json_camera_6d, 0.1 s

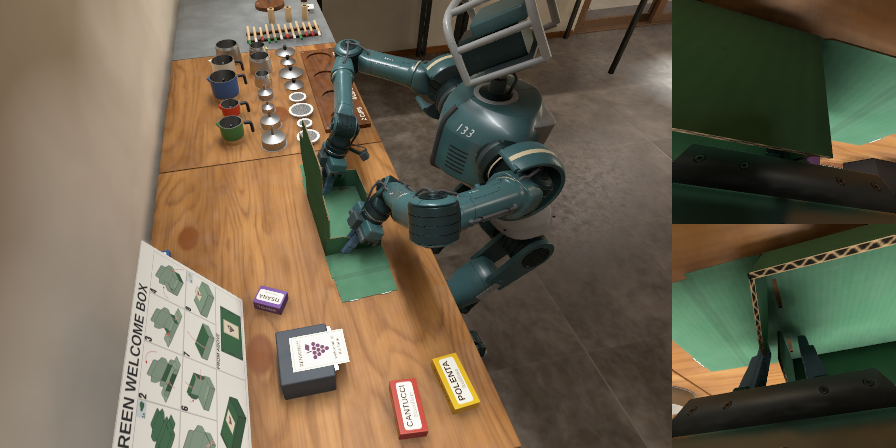R -35 -117 1315, -27 71 65, 26 71 -66, 39. L 27 63 1155, -52 68 52, 25 70 -67, 3. Base. Camera 1685, -2 -68 -73
{"right": {"position": [-0.035, -0.117, 1.315], "rotation": [0.927, 0.010, 0.376, 0.259, 0.706, -0.659], "gripper": 0.039}, "left": {"position": [0.027, 0.063, 1.155], "rotation": [0.820, 0.214, 0.531, 0.248, 0.703, -0.667], "gripper": 0.003}, "base": [0.000, 0.000, 0.000]}

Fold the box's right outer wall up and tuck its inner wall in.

{"right": {"position": [-0.024, -0.127, 1.306], "rotation": [0.953, -0.075, 0.294, 0.259, 0.706, -0.659], "gripper": 0.056}, "left": {"position": [0.028, 0.073, 1.166], "rotation": [0.815, 0.226, 0.534, 0.243, 0.702, -0.669], "gripper": 0.000}, "base": [0.000, 0.000, 0.000]}
